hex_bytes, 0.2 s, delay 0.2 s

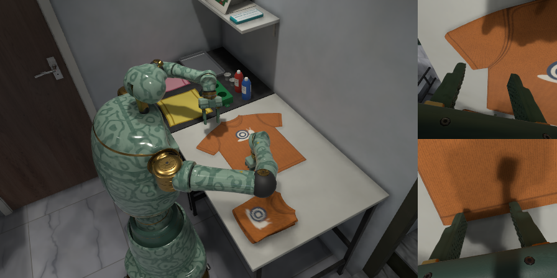R 130 1152 920, 0 100 0, 90 0 44, 56. L -74 1082 1215, 0 88 -47, 96 14 26, 55. Base. Camera 1990, -6 70 71, 100 8 0

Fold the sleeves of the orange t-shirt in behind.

8008008008008008007E48668AC78B7629B77747FF800800800
